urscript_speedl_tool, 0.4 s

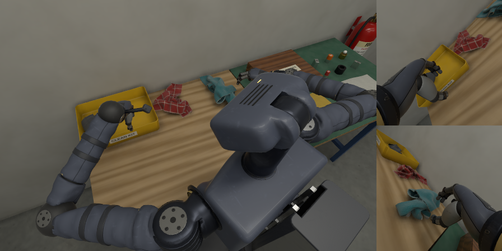R 273 768 808, -45 86 21, -78 -50 38, 44, tips 15 17 124, 23 76 125, 6 76 125, -10 40 66, -21 39 60. L -239 673 513, -1 100 4, 17 5 -98, 52, tips 15 -13 125, 24 -80 125, 6 -80 125, -10 -40 66, -21 -39 59. Base. Camera 875, -1 81 59, 100 1 0

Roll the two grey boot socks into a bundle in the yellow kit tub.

speedl(in_tool([-0.006, -0.005, 0.003, -0.04, 0.01, -0.01]), a=5) # right
rq_move(135) # right
set_thumb([0.000, 0.000, 0.000]) # right
set_index([0.000, 0.000, 0.000]) # right
set_middle([0.000, 0.000, 0.000]) # right
set_ring([0.000, 0.000, 0.000]) # right
set_little([0.000, 0.000, 0.000]) # right
speedl(in_tool([0.016, 0.002, 0.000, -0.01, 0.00, 0.05]), a=5) # left
rq_move(123) # left
set_thumb([0.000, -0.006, 0.000]) # left
set_index([0.000, -0.001, 0.000]) # left
set_middle([0.000, 0.001, 0.000]) # left
set_ring([0.002, -0.002, 0.001]) # left
set_little([-0.001, 0.003, 0.000]) # left
set_base([0.000, 0.000, 0.000])
